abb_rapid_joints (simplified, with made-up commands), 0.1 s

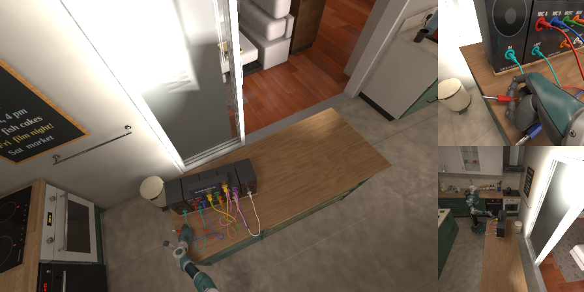R joints 88 38 -116 96 -153 42 -46, 648 -62 865, 24 50 -83, 91 -42 1, 0, tips 17 38 104, 23 53 107, 7 45 63, -10 43 56, -22 42 51. Torso joints 686. Base. Camera 483 -516 2213, 51 17 -84, 9 -99 -14
MoveAbsJ [87.6,38.1,-115.9,96.3,-153.1,42.4,-46.2], v10, fine, tool0;
g_MoveTo 0.0;
Set_thumb [16.5,37.6,104.4];
Set_index [23.4,52.8,106.7];
Set_middle [6.7,45.2,62.6];
Set_ring [-10.0,43.0,56.0];
Set_little [-21.6,41.8,50.8];
Set_torso [685.5];
Set_base [0.0,0.0,0.0];

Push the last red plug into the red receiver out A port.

MoveAbsJ [92.1,39.5,-114.9,100.8,-148.6,47.9,-47.1], v200, fine, tool0;
Set_thumb [17.8,42.3,103.2];
Set_index [19.6,49.0,104.1];
Set_middle [6.7,45.0,62.6];
Set_ring [-10.4,42.8,55.7];
Set_little [-20.9,40.9,51.6];
